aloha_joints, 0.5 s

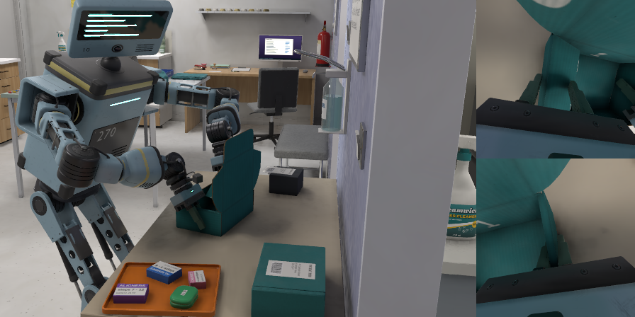R joints 95 38 -95 110 36 -74 83, 548 -153 29, 56 -1 -83, -2 -100 0, 9. L joints 107 31 -98 104 63 -64 78, 536 69 70, 34 -21 -92, -7 -98 20, 50. Torso joints 426. Base. Camera 1273 -1456 672, -41 87 -28, 91 43 1
[1.870, 0.536, -1.707, 1.816, 1.103, -1.111, 1.359, 0.46, 1.666, 0.657, -1.652, 1.913, 0.620, -1.287, 1.456, 0.08, 0.426, 0.000, 0.000, 0.000]

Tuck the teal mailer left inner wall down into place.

[1.875, 0.398, -1.838, 1.816, 0.743, -1.284, 1.628, 0.46, 1.661, 0.656, -1.658, 1.919, 0.587, -1.287, 1.471, 0.00, 0.424, 0.000, 0.000, 0.000]
